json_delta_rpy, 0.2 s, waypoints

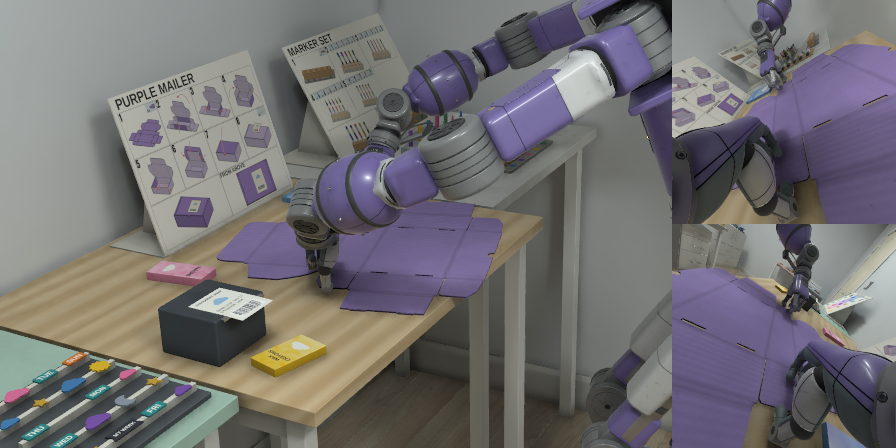R 546 -153 779, 3 9 -100, 26 96 10, 23, tips 16 19 108, 17 72 108, 6 43 74, -10 40 66. L 549 164 780, 3 -9 -100, -25 96 -10, 24, tips 15 -19 108, 17 -72 107, 6 -44 74, -10 -40 66. Base. Camera 42 1823 1548, 26 -90 -36, -96 -26 -5

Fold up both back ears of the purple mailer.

{"right": {"position": {"x": -0.8, "y": 2.0, "z": 5.1}, "rotation": {"roll": 0.3, "pitch": 0.0, "yaw": 0.0}, "grip": 0.09, "thumb": {"thumb_x": 2.5, "thumb_y": 3.4, "thumb_z": -0.6}, "index": {"index_x": -0.2, "index_y": -0.8, "index_z": 0.0}, "middle": {"middle_x": 0.0, "middle_y": -0.1, "middle_z": -0.3}, "ring": {"ring_x": 0.0, "ring_y": 0.0, "ring_z": 0.3}}, "left": {"position": {"x": -1.0, "y": -3.4, "z": -1.3}, "rotation": {"roll": -0.3, "pitch": 0.1, "yaw": -0.1}, "grip": 0.21, "thumb": {"thumb_x": 1.9, "thumb_y": -3.0, "thumb_z": -0.6}, "index": {"index_x": 0.0, "index_y": -0.1, "index_z": 0.0}, "middle": {"middle_x": 0.0, "middle_y": 0.5, "middle_z": -0.2}, "ring": {"ring_x": -0.2, "ring_y": 0.0, "ring_z": 0.2}}, "base": {"forward": -0.2, "left": 0.1, "turn_left": 0.0}}
